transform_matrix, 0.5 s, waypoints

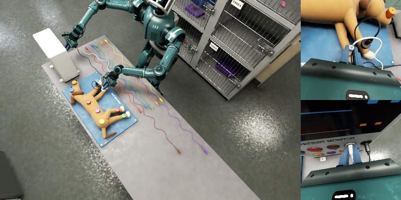R 717 -351 144, 69 -17 -71, -1 -97 22, 13. L 656 100 75, 68 -15 -71, -21 -98 0, 13. Base. Camera 894 831 1266, -34 -31 -89, -77 64 7
right matrix: 0.725 -0.005 0.689 0.717 0.151 -0.974 -0.166 -0.351 0.672 0.225 -0.705 0.144; gripper: 0.013
left matrix: 0.699 -0.211 0.684 0.656 -0.150 -0.978 -0.148 0.100 0.699 0.001 -0.715 0.075; gripper: 0.013
base: 0.000 0.000 0.000

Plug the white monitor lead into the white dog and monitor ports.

right matrix: 0.726 -0.005 0.688 0.715 0.151 -0.974 -0.167 -0.350 0.671 0.225 -0.707 0.144; gripper: 0.028
left matrix: 0.697 -0.207 0.686 0.655 -0.146 -0.978 -0.147 0.100 0.702 0.002 -0.712 0.076; gripper: 0.028
